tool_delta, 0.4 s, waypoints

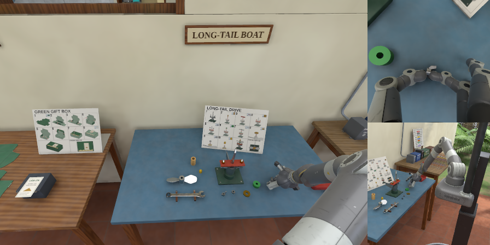R 528 917 593, -14 87 47, 84 -15 52, 5, tips 0 -17 158, 30 97 175, 0 11 160, -30 107 170. Base. Camera 927, 0 63 78, 100 0 0

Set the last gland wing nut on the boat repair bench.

R499498501501500501504t500497500i500502498m500503500r500501499 B500500500
